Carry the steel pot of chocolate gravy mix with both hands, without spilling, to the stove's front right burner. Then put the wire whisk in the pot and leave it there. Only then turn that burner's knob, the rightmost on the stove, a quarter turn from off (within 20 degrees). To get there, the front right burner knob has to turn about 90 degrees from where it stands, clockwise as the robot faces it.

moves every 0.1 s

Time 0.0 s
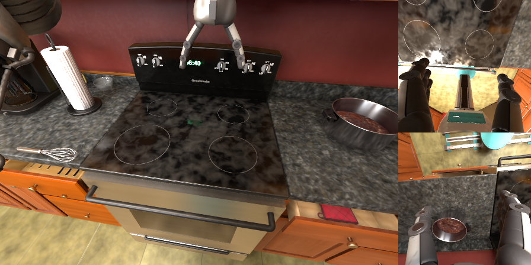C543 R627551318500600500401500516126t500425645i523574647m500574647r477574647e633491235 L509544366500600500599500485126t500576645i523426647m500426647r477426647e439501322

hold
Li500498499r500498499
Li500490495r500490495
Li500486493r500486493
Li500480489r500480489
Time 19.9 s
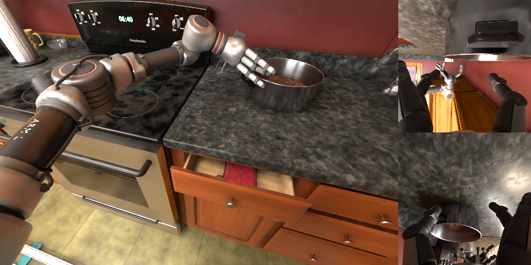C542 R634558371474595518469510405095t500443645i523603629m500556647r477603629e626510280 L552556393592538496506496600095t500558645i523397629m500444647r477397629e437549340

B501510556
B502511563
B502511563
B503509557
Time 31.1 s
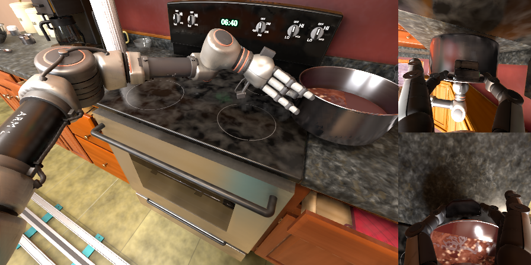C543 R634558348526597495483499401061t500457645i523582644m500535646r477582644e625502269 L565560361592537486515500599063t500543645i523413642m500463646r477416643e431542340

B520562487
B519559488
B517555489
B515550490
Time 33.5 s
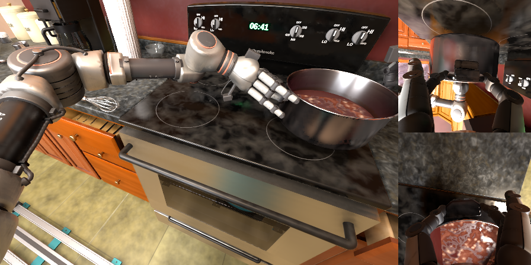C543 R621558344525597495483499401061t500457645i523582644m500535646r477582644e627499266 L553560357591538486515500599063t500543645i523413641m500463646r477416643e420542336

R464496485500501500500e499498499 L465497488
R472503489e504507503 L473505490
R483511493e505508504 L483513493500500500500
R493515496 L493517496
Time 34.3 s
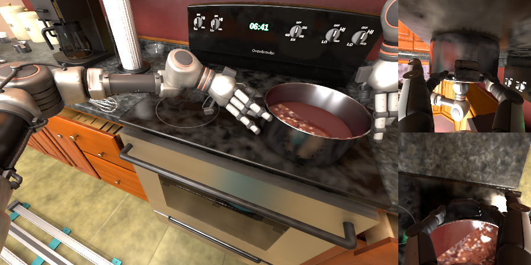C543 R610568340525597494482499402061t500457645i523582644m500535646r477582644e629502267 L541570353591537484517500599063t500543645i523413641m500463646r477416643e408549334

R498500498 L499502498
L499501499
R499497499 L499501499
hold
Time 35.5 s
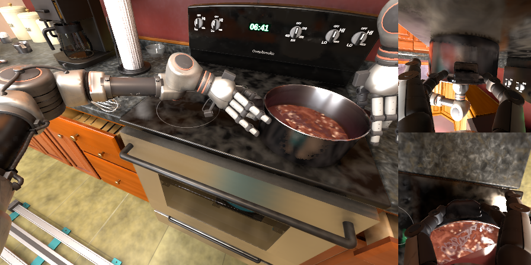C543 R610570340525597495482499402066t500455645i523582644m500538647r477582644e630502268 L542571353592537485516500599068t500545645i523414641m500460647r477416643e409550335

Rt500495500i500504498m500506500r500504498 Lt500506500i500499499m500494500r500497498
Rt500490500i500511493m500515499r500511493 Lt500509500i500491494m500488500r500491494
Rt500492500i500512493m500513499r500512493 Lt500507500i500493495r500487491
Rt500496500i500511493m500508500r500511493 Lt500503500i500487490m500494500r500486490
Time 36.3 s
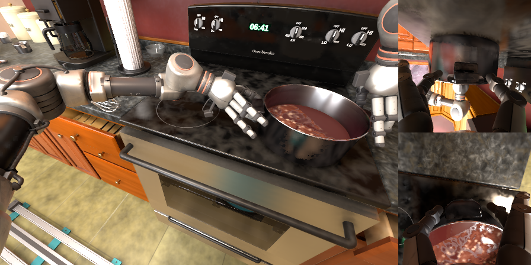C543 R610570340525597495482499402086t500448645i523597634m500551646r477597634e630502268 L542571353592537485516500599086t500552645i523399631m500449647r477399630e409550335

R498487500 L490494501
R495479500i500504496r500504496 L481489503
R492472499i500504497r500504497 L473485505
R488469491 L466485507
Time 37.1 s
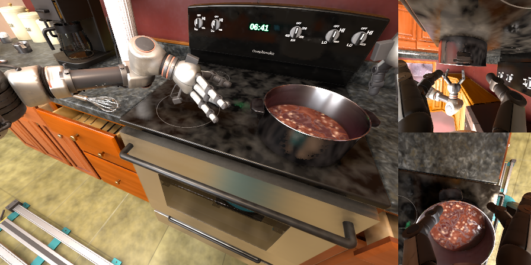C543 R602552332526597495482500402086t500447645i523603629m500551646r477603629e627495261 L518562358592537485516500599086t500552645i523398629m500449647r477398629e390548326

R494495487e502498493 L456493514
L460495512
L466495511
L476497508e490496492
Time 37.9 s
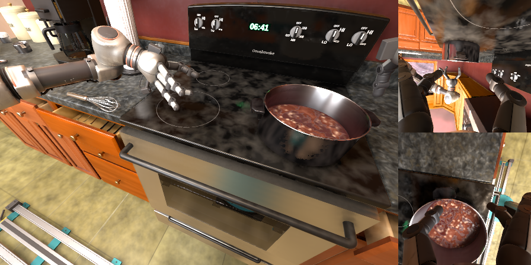C543 R600550327525597495482499402086t500447645i523603629m500551646r477603629e628494259 L494559366592537485516500599086t500552645i523398629m500449647r477398629e379547319

hold
hold
hold
hold
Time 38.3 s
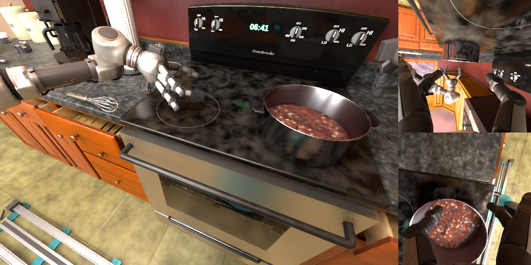C543 R600550327525597495482499402086t500447645i523603629m500551646r477603629e628494259 L494559366592537485516500599086t500552645i523398629m500449647r477398629e379548319

R501501501
R502502502
hold
hold
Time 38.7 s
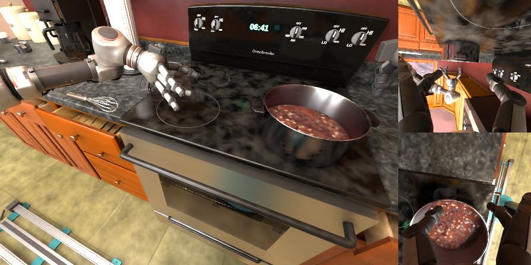C543 R601551327525597495482499402086t500447645i523603629m500551646r477603629e628495259 L494559365592537485516500599086t500552645i523398629m500449647r477398629e379548319

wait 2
Lt500505501i500504504m500496501r500504504
Lt500512502i500513509m500489501r500514510
Lt500516502i500523515m500482501r500521514
Lt500518499i500521512m500482499r500521512
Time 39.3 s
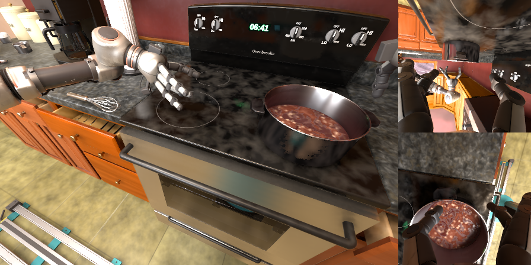C543 R601551327525597495482499402086t500447645i523603629m500551646r477603629e628494259 L494559365592537485516500599107t500562647i523410638m500438648r477409638e379548319

Lt500513498i500516508r500517508
Lt500508498i500509504
Lr500505502
hold
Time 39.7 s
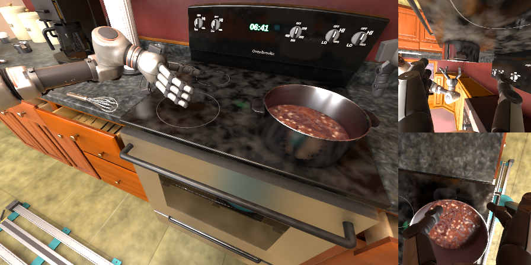C543 R601551327525597495482499402086t500447645i523603629m500551646r477603629e628494259 L494559366592537485516500599126t500574645i523425646m500427647r477425646e379548319

L499500500500500501500t500497500i500504501m500503500r500505501
L494500502501501502500t500491500i500510500m500509500r500510500
L486501504502501504500t500488500i500512500m500512500r500513500
L473502508503501507500t500490500i500511500m500511500r500511500
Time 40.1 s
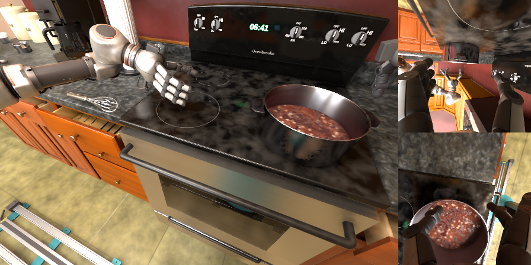C543 R601551327525597495482499402086t500447645i523603629m500551646r477603629e628494259 L491559366590540485517499599114t500567645i523435647m500435647r477436647e378546318

L462502511503502510500t500492500i500511500m500510500r500512500
L455502513504502512500t500493500i500511500m500511500r500512500
L451503514505502514500i500511500m500511500r500512500
L450503514505503515500t500494499i500511500m500511500r500512500e496484493
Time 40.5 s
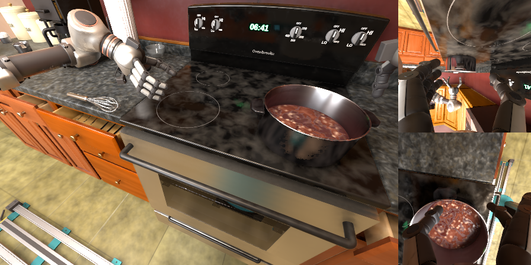C543 R601551327525597495482499402086t500447645i523603629m500551646r477603629e628495259 L475560371583553485519497598095t500560646i523446647m500446647r477448647e375542315

L450503515505503515500t500493499i500511500m500511500r500512500e498484494
L450503515505503514500t500491500i500511500m500511500r500512500e499487496
L450503515505503514500t500490500i500511500m500511500r500505500
L450503515505502515500t500490500i500505500m500505500r500505500
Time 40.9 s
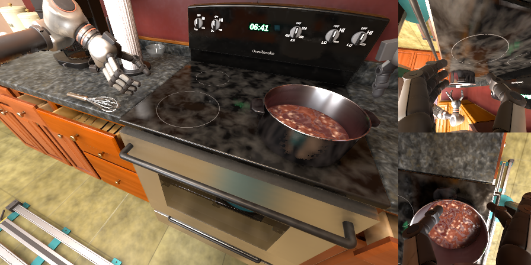C543 R601551327525597495482499402086t500447645i523603629m500551646r477603629e628494259 L450562378568572487525494597072t500551645i523461647m500461647r477462647e374537312

L450504515505502515500t500490500i500505500m500505500r500504500
L450503515505503515500t500490500
L450504515505503515500t500490500r500502500
L450504515505502515500t500493499i500506499m500506499r500505499e505488500
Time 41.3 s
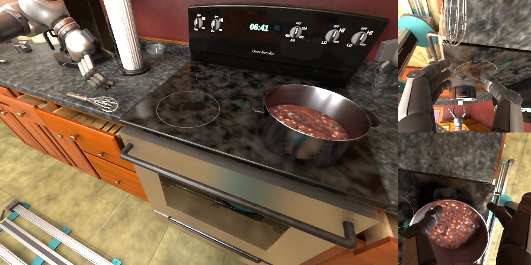C543 R601551327525597495482499402086t500447645i523603629m500551646r477603629e628494259 L428564384551585490530492595057t500540645i523465647m500465647r477466647e374534312

L450504515505502515500t500498500i500501500m500501500r500501500e506488501
L451503515505503515500t500496500i500502500m500502500r500501500e507490502
L451504516505503515500t500499500i500498500m500498500r500498500
L450505516506503515500
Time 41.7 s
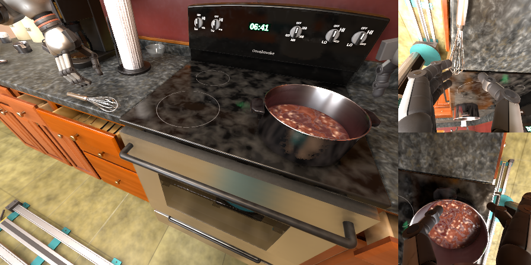C543 R601551327525597495482499402086t500447645i523603629m500551646r477603629e628494259 L406565391532594495535493593051t500536645i523467647m500467647r477467647e377529313

L451505516506503515500
L455504514505502514500
L461503513504502512500
L472503510503501509500
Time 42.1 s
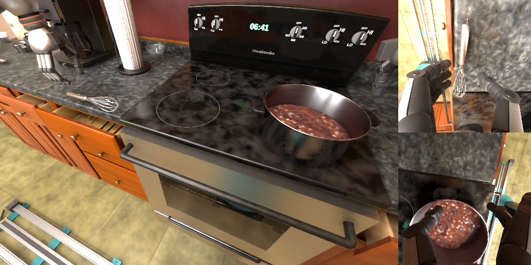C543 R601551327525597495482499402086t500447645i523603629m500551646r477603629e628494259 L386567397514599501540493591052t500536645i523466647m500466647r477466646e380528315

R500500500 L484502506502501506500
L493501503
hold
hold
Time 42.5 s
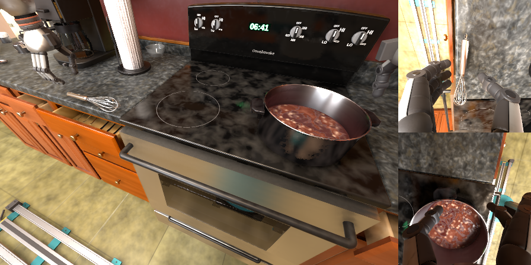C543 R601551327525597495482499402086t500447645i523603629m500551646r477603629e628494259 L381568399509600503541494591052t500536645i523466647m500466647r477466646e381528316

L501501500t500499500i500501500m500501500
L501504500t500495500i500505500m500505500r500505500
L502509499
L505517498t500495500i500505500m500505500
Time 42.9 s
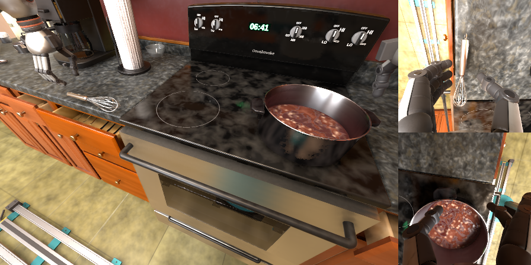C543 R601551327525597495482499402086t500447645i523603629m500551646r477603629e628494259 L382570398509600503541494591046t500533645i523469647m500469647r477469646e380529315

L507524497501501500500t500495500i500505500m500505500r500505500
L507527497t500498500i500501500m500501500r500501500
L506526497t500493498i500503499m500503499r500503499
L505523499500501500500t500498500i500501500m500501500r500501500
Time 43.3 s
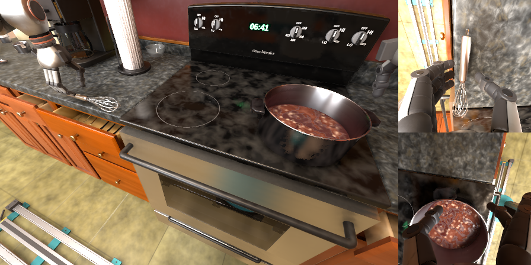C543 R601551327525597495482499402086t500447645i523603629m500551646r477603629e628494259 L385579397509600504542493590039t500530645i523472647m500472647r477472646e375533313

L503520500t500494498i500503499m500504499r500503499
L502515500t500500501i500501500m500501500r500501500e498502499
L501511500t500497500i500501500m500501500r500501500
L500506500t500493499i500503500m500503500r500503500
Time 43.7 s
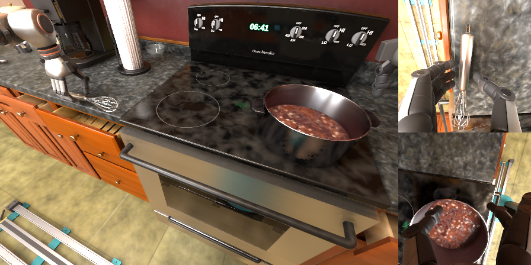C543 R601551327525597495482499402086t500447645i523603629m500551646r477603629e628494259 L386588397508600503543493590033t500526645i523474646m500475646r477474646e374535312

L500502500t500501501i500500501m500500501r500500501
Lt500503501r500500501
Lt500499500i500502500m500502500r500501500
Lt500495500i500508500m500508500r500508500
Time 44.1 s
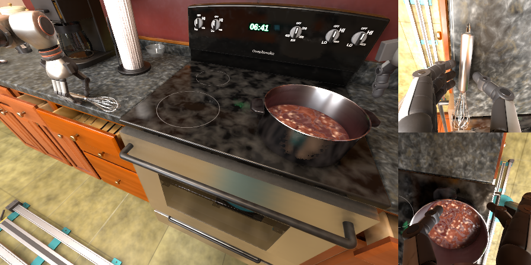C543 R601551327525597495482499402086t500447645i523603629m500551646r477603629e628494259 L386588397509600503543493590032t500525645i523475647m500475647r477475647e374535312

Lt500490500i500512500m500512500r500512500
Lt500498500i500501500m500501500r500501500
Lt500493498i500503499m500503499r500503499
Lt500488496i500505498m500506498r500504498
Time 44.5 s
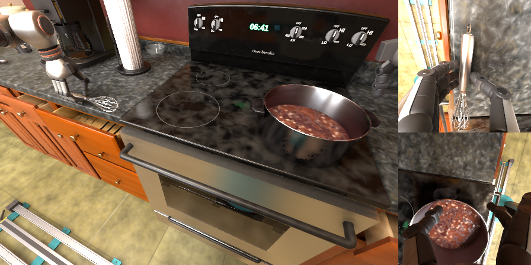C543 R601551327525597495482499402086t500447645i523603629m500551646r477603629e628494259 L386588397509600503543493590020t500519645i523481647m500482647r477481646e374535312

Lt500484494i500509497m500509497r500508498
Lt500487495m500509497
Lr500507498
hold
hold
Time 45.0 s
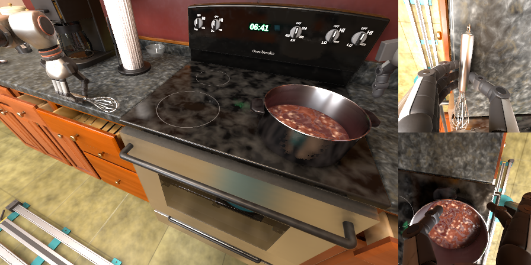C543 R601551327525597495482499402086t500447645i523603629m500551646r477603629e628494259 L386588397509600503543493590015t500516644i523483646m500483647r477483646e374535312

L500494500
L500487500
L503474498500499500500
L506463496501498501500
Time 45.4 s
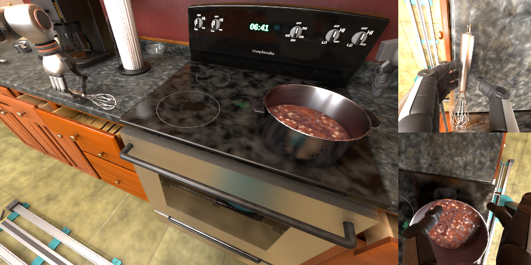C543 R601551327525597495482499402086t500447645i523603629m500551646r477603629e628494259 L386583397509600503542493590015t500516644i523483646m500483647r477483646e375533312

L511457491502496504500
L516455486503492507500
L518456482504489509500
L517457479504488510500
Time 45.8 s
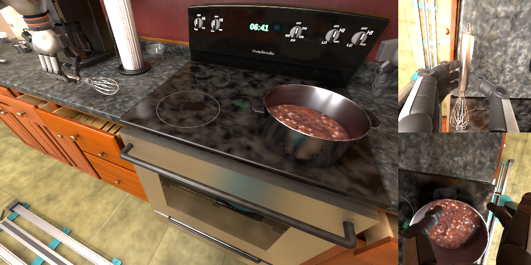C543 R601551327525597495482499402086t500447645i523603629m500551646r477603629e628494259 L392564392499600509533492594015t500516644i523483646m500483647r477483646e374523307

L517458478504487510500e502473485
L517458479505487510500e506471487
L515461481505488510500
L513466483504489509500
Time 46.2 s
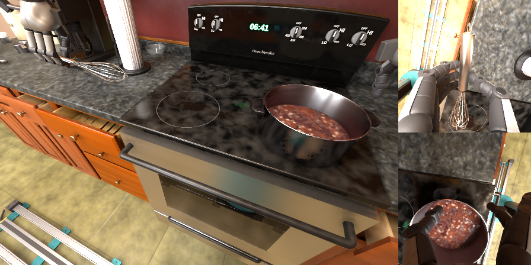C543 R601551327525597495482499402086t500447645i523603629m500551646r477603629e628494259 L398548384483598514518489598015t500516644i523483646m500483647r477483646e376511301

L510476488502492506500
L506485493501495503500
L503493497
hold
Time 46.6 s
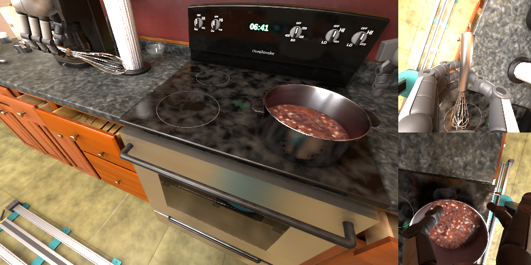C543 R601551327525597495482499402086t500447645i523603629m500551646r477603629e628494259 L402538379474595516508486599015t500516644i523483646m500483647r477483646e378507300

L500500500
hold
hold
B499495498
B496487495
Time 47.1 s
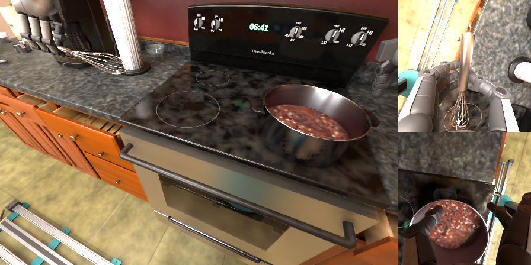C543 R601551327526597495482499402086t500447645i523603629m500551646r477603629e629494259 L402538379474595515508486599015t500516644i523483646m500483647r477483646e379507300

L502499499500500501500 B494478492
B493469489
B490461486
B489454483
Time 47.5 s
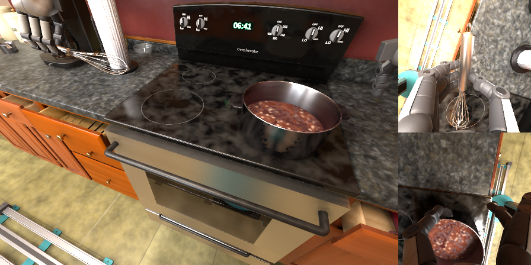C543 R601551327526597495482499402086t500447645i523603629m500551646r477603629e631494257 L402538379474595515508487599015t500516644i523483646m500483647r477483646e381507300

B489448480
B488442478
B488437477
B488434476
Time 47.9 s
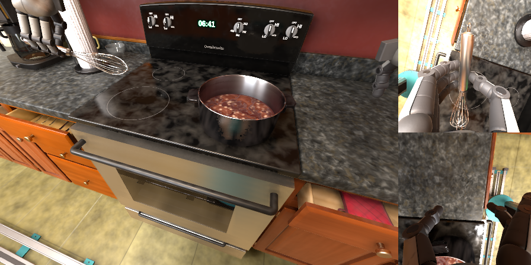C543 R601551327525597495482499402086t500447645i523603629m500551646r477603629e628494259 L402538379473595515508487599015t500516644i523483646m500483647r477483646e379507300

L501499500 B489432475
B491432475
B492433475
B494435476
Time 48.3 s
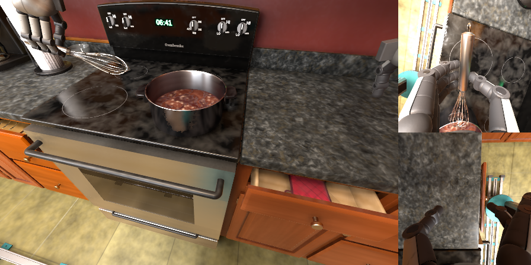C543 R601551327525597495482499402086t500447645i523603629m500551646r477603629e628494259 L402538379473595515508487599015t500516644i523483646m500483647r477483646e378507300

B496437477
B496442479
B497448481
B499455483
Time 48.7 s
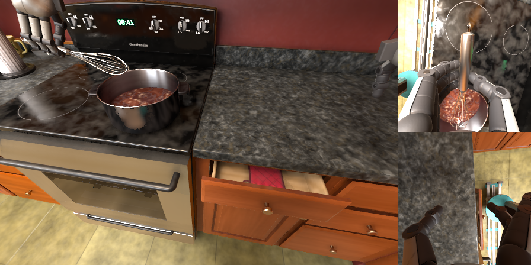C543 R600551327525597495482499402086t500447645i523603629m500551646r477603629e627494259 L401538379473595515508487599015t500516644i523483646m500483647r477483646e378507301

R497499500500500499500 B500462486
R498500501 B500471489
B500480493
B500489496
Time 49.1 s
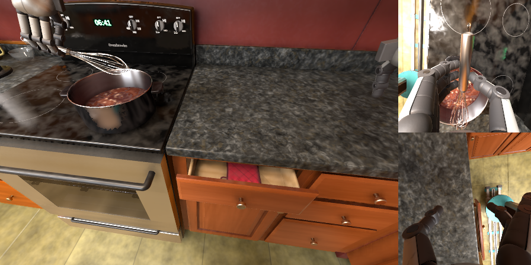C543 R600551327525597495482499402086t500447645i523603629m500551646r477603629e627494259 L401538379473595515508487599015t500516644i523483646m500483647r477483646e378507300

Lm500509497r500508497
L497501500500500499500
hold
hold
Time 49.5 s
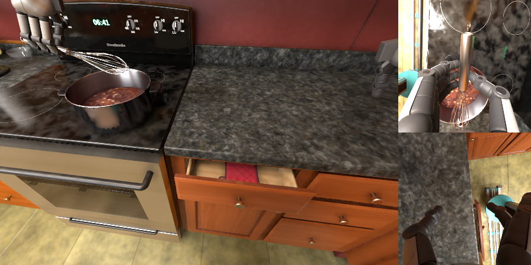C543 R601551327526596495482499402086t500447645i523603629m500551646r477603629e628494259 L401538379474595515508486599015t500516644i523483646m500483647r477483646e379507300

hold
L503503499
L504510500500500501500
L506520500500500503500
